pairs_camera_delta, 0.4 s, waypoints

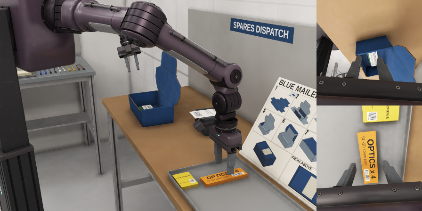R 202 183 1074, 3 94 34, -36 -31 88, 59. L -124 -185 1756, 24 97 -11, 97 -24 -1, 34. Base. Camera 1447, -3 -94 -34

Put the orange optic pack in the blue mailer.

R: position x=+0 y=+32 z=+12 rotation rx=+0.1 ry=+0.1 rz=-0.3 grip=-27 | L: position x=+0 y=+0 z=+0 | base forward=+0 left=+0 turn_left=+0.0
